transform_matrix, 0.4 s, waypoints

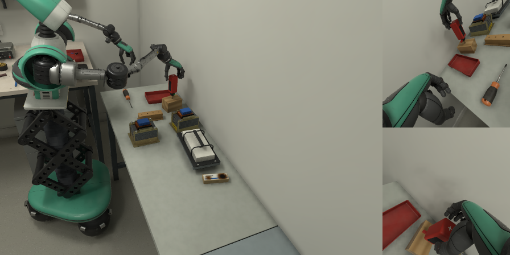R 652 49 214, 0 0 -100, 94 35 0, 63, tips 15 8 124, 21 86 125, 4 86 125, -12 87 122, -28 88 109. L 411 319 192, 0 0 -100, -96 30 0, 30, tips 15 -24 124, 24 -69 125, 6 -69 125, -10 -41 66, -21 -39 60. Base. Camera 282 -1471 1005, 26 76 -59, 96 -26 8
right matrix: -0.352 0.936 0.003 0.652 0.936 0.352 -0.001 0.049 -0.002 0.003 -1.000 0.214; gripper: 0.063; thumb: 0.015 0.008 0.124; index: 0.021 0.086 0.125; middle: 0.004 0.086 0.125; ring: -0.012 0.087 0.122; little: -0.028 0.088 0.109
left matrix: -0.295 -0.955 0.001 0.411 -0.955 0.295 0.004 0.319 -0.004 0.000 -1.000 0.192; gripper: 0.030; thumb: 0.015 -0.024 0.124; index: 0.024 -0.069 0.125; middle: 0.006 -0.069 0.125; ring: -0.010 -0.041 0.066; little: -0.021 -0.039 0.060
base: 0.000 0.000 0.000

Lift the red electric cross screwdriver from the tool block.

right matrix: -0.356 0.935 0.002 0.652 0.935 0.356 0.001 0.049 0.000 0.002 -1.000 0.163; gripper: 0.064; thumb: 0.015 0.007 0.124; ring: -0.013 0.087 0.122
left thumb: 0.015 -0.025 0.124
